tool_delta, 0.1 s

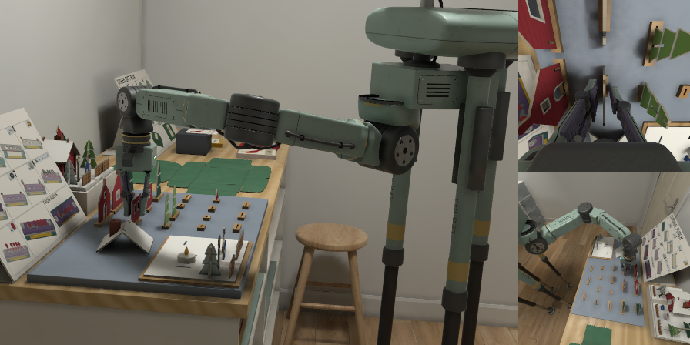R -262 459 1607, 0 100 0, 100 0 -9, 20. Base. Camera 516, 1 22 98, 100 -5 0

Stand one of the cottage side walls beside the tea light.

R499500500500500500480 B500500500
